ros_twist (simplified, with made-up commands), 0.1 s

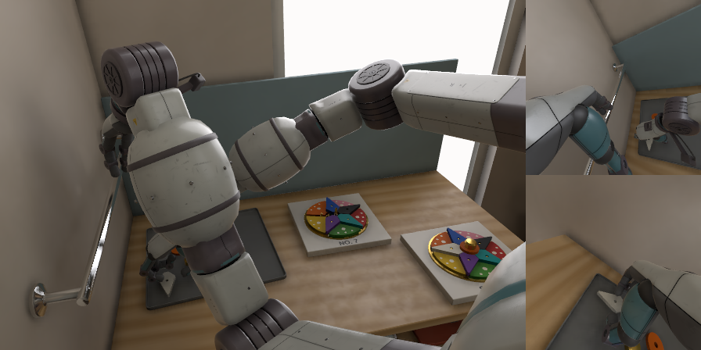R 780 22 22, 2 3 -100, 54 84 3, 24, tips 24 28 133, 25 89 136, 9 54 93. L 723 70 361, 0 0 -100, -100 0 0, 119, tips 21 14 152, 30 -130 154, 6 -130 154. Base. Camera 104 377 723, 60 -63 -50, -74 -67 -5

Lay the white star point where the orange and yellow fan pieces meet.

right_twist: {linear: {x: 0.012, y: 0.019, z: -0.001}, angular: {x: 0.00, y: 0.00, z: 0.00}}
right_gripper: {position: 0.024}
right_thumb: {thumb_x: 0.000, thumb_y: 0.000, thumb_z: 0.000}
right_index: {index_x: 0.000, index_y: 0.000, index_z: 0.000}
right_middle: {middle_x: 0.000, middle_y: 0.000, middle_z: 0.000}
left_twist: {linear: {x: 0.000, y: 0.000, z: 0.000}, angular: {x: 0.00, y: 0.00, z: 0.00}}
left_gripper: {position: 0.119}
left_thumb: {thumb_x: 0.000, thumb_y: 0.000, thumb_z: 0.000}
left_index: {index_x: 0.000, index_y: 0.000, index_z: 0.000}
left_middle: {middle_x: 0.000, middle_y: 0.000, middle_z: 0.000}
cmd_vel: {linear: {x: 0.000, y: 0.000}, angular: {z: 0.00}}
